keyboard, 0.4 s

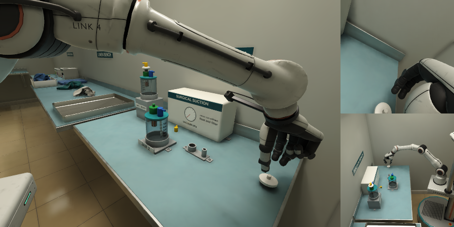R 316 301 392, 3 100 2, 87 -4 48, 51, tips 22 31 176, 34 103 178, 9 103 178, -14 57 94, -30 56 84. Base. Camera 393, 0 35 94, 100 -1 0

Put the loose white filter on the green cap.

> a1 f15 z9 thumb 0 -4 0 index 0 5 0 middle 1 5 0
